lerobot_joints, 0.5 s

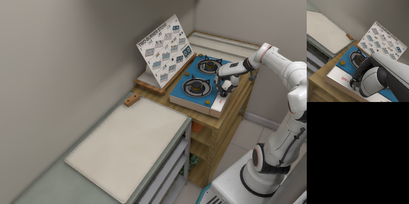R joints 42 -12 123 23 69 -103, 452 -167 111, 3 2 -100, 92 39 3, 7, tips 21 51 176, 33 78 178, 9 79 177, -14 61 79, -31 59 72. Torso joints 353. Base. Camera -77 595 942, 60 -36 -71, -58 -81 -8
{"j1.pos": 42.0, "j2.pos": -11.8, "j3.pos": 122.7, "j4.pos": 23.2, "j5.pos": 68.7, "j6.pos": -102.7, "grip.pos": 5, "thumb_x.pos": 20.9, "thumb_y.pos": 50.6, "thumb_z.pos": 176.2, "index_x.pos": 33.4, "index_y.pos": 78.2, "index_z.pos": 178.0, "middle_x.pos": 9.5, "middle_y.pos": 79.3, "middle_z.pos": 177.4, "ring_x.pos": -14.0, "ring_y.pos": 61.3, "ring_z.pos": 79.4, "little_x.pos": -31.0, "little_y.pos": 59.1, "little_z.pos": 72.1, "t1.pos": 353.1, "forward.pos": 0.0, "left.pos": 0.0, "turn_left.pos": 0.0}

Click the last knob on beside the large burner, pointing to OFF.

{"j1.pos": 42.0, "j2.pos": -11.6, "j3.pos": 124.2, "j4.pos": 24.7, "j5.pos": 66.6, "j6.pos": -103.6, "grip.pos": 0, "thumb_x.pos": 22.9, "thumb_y.pos": 70.6, "thumb_z.pos": 169.2, "index_x.pos": 30.9, "index_y.pos": 66.7, "index_z.pos": 173.5, "middle_x.pos": 8.6, "middle_y.pos": 70.2, "middle_z.pos": 173.2, "ring_x.pos": -14.2, "ring_y.pos": 61.7, "ring_z.pos": 79.0, "little_x.pos": -30.4, "little_y.pos": 59.1, "little_z.pos": 72.2, "t1.pos": 353.2, "forward.pos": 0.0, "left.pos": -0.1, "turn_left.pos": 0.0}
